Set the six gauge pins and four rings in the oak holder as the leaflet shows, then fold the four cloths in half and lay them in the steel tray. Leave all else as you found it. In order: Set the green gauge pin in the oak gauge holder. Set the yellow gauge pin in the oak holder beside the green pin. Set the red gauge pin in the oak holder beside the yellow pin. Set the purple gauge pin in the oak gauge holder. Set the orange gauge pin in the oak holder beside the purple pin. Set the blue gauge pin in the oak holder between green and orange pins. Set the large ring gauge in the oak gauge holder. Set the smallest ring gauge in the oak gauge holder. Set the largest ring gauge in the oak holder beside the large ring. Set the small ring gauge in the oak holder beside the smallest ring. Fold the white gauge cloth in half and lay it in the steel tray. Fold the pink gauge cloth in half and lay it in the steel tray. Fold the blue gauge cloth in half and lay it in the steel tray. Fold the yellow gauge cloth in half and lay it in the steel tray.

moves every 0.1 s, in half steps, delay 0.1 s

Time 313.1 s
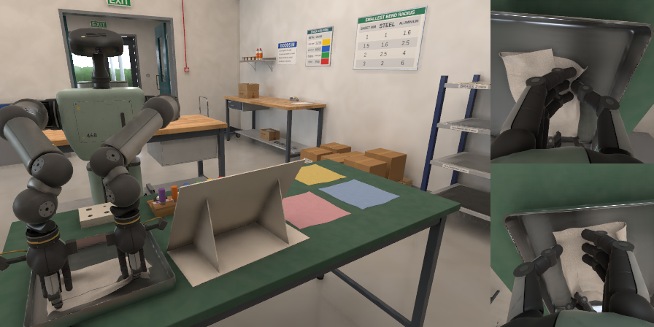C517 R388627396498600503449496586030t500475645i523523647m500523647r477523647e345535452 L427627418499600503551503414000t500507643i523497645m500489646r477497645e431533490

R471496514 L473496516 B510511499
R475496513 L475498515501498502500 B509510500
R479498512 L481500514 B508508500
R480498512 L482500511 B507507500
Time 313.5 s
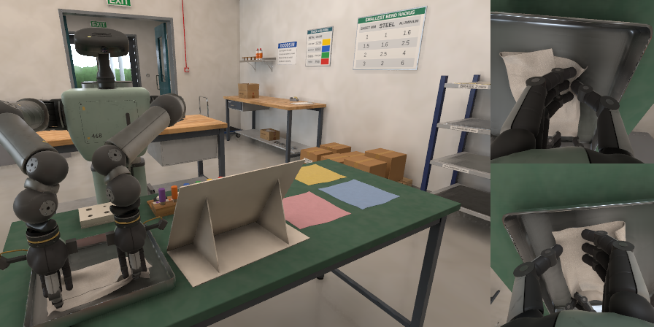C517 R388626396497600503449496586030t500475645i523523647m500523647r477523647e341531446 L427627418498600503551504414000t500507643i523497645m500489646r477497645e438531488

R484498509 L484498509 B505506500
R490498507 L490498507 B503504500
hold
hold
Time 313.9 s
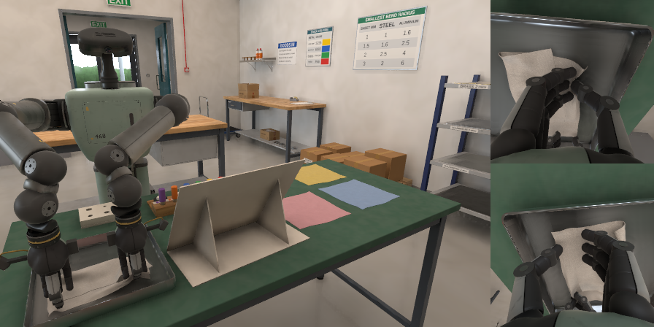C517 R388627396497600504449495586030t500475645i523523647m500523647r477523647e339530443 L427627418498600503551504414000t500507643i523497645m500489646r477497645e442531487

L499498504
hold
hold
hold
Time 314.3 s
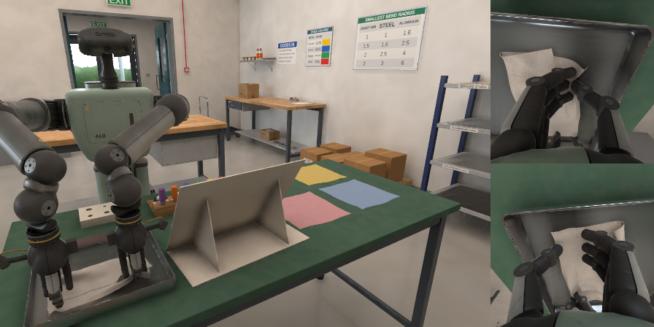C517 R388627396497600504449495586030t500475645i523523647m500523647r477523647e339530443 L427627418498600503551504414000t500507643i523497645m500489646r477497645e442531487

R504498499t500501500i500499500m500499500r500499500
R507498496r500498500
R509500493502500501500t500503500i500498500
R512502490t500501500i500499500m500499500
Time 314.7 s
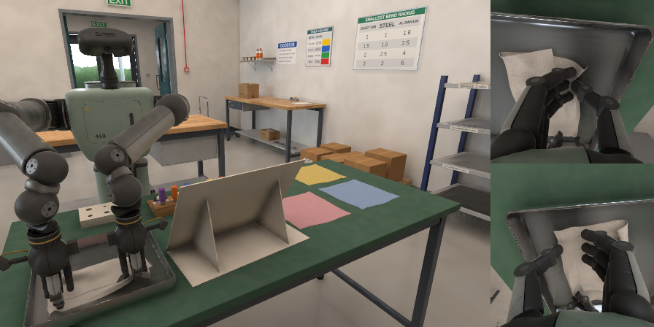C517 R389627395497600504449495586028t500476645i523522646m500522646r477522647e341530444 L427627418498600503551504414000t500507643i523497645m500489646r477497645e442531487

R512502490t500502500i500499500m500499500r500499500
R507502494t500507498i500496499m500496499r500496499
R502502499t500501500i500499500m500499500r500499500
R499504504
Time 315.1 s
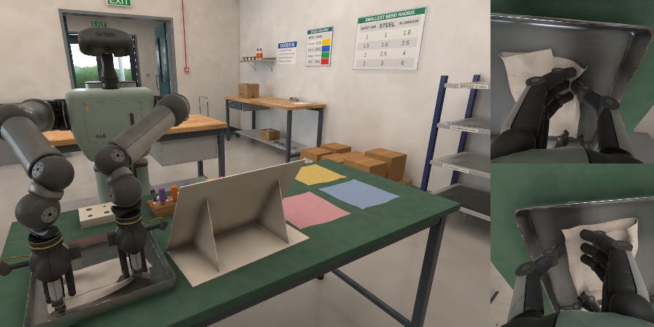C517 R392627392497600505449494586022t500480644i523520646m500520646r477519646e348534446 L427627418498600503551504414000t500507643i523497645m500489646r477497645e442531487

R499506504
R499508504r500501500
R499506504
R499504504
